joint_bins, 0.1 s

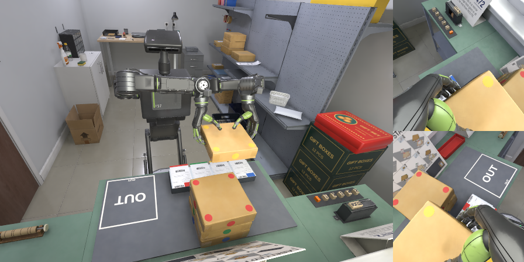R joints 117 -6 -93 91 -89 85 8, 423 164 1104, 35 61 -71, 26 -79 -56, 81, tips 15 0 125, 21 96 125, 4 96 125, -13 94 121, -27 96 107. L joints 122 80 -100 122 -90 86 -48, 427 314 1105, 34 -62 -71, -26 -79 56, 81, tips 15 1 124, 21 -95 125, 4 -96 125, -13 -94 122, -27 -96 107. Torso joints 417. Base. Camera 1087 -100 1612, -79 23 -57, 24 97 6

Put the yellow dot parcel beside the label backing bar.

116 125 128 132 116 131 137 177 128 128 128 128 128 128 128 128 128 128 128 128 128 128 128 122 136 122 135 119 120 128 177 128 128 128 127 129 128 128 128 128 128 128 128 128 128 128 127 128 128 128
